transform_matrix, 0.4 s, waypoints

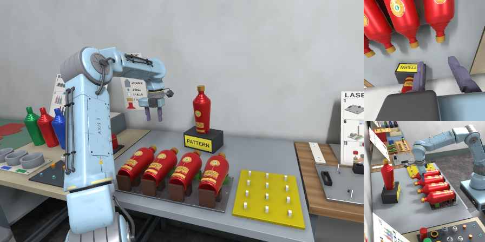R 587 97 209, -1 -1 -100, 4 100 -1, 44. Base. Camera -189 -294 500, 88 33 -34, 32 -94 -8
matrix: -0.999 0.037 -0.008 0.587 0.037 0.999 -0.006 0.097 0.007 -0.006 -1.000 0.209; gripper: 0.044
base: 0.000 0.000 0.000

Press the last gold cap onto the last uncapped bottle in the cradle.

done
